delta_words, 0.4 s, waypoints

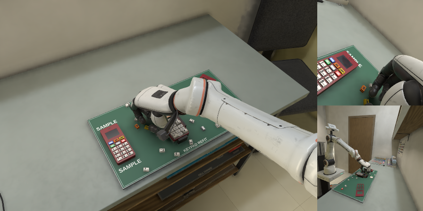R -5 670 461, -5 100 5, -73 -7 68, 5, tips 24 48 154, 25 86 157, 9 62 105, -14 57 94, -30 56 84. Base. Camera 688, 3 77 63, 100 -5 0

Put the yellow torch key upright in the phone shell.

R down 8 tipaway 0 close 1t500501500i500499500m500500500r500500500l500500499 B499500500
